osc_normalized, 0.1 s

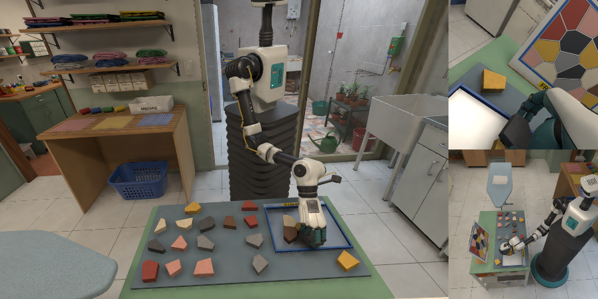R 527 -311 59, 0 -1 -100, 80 -60 0, 45, tips 15 16 124, 24 75 125, 7 76 125, -10 43 56, -22 41 51. Base. Camera 739 -799 674, -71 50 -49, 60 80 -6

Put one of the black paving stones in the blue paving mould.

[-0.006, 0.003, -0.013, 0.017, 0.016, 0.000, 0.36, 0.000, 0.000, 0.000, 0.000, 0.000, 0.000, 0.000, 0.000, 0.000, 0.000, 0.000, 0.000, 0.000, 0.000, 0.000, 0.000, 0.000, 0.000]
